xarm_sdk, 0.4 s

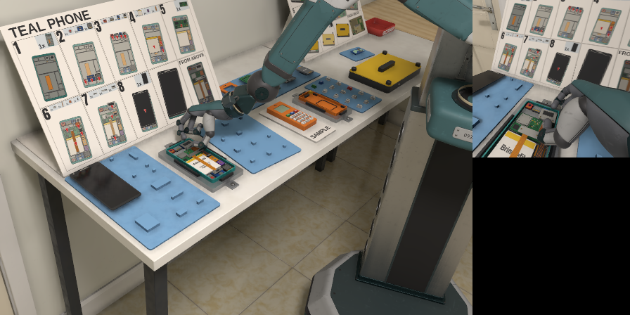R 213 -642 819, 50 -25 -83, -44 -90 0, 14, tips 17 26 107, 17 66 108, 6 44 65. Base. Camera 1158 -271 1507, -79 -21 -58, -30 95 7
arm.set_servo_cartesian([213.2, -642.4, 818.8, 179.8, -34.1, -26.1])
arm.set_gripper_position(125)
arm.move_thumb(17.3, 25.8, 107.0)
arm.move_index(17.3, 65.9, 107.9)
arm.move_middle(6.5, 43.9, 64.7)
base.move(0.0, 0.0, 0.0)

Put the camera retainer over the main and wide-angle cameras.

arm.set_servo_cartesian([208.2, -636.5, 837.8, 179.9, -34.1, -26.5])
arm.set_gripper_position(135)
arm.move_thumb(17.2, 25.5, 107.4)
arm.move_index(17.3, 68.4, 108.9)
arm.move_middle(6.5, 43.4, 68.2)
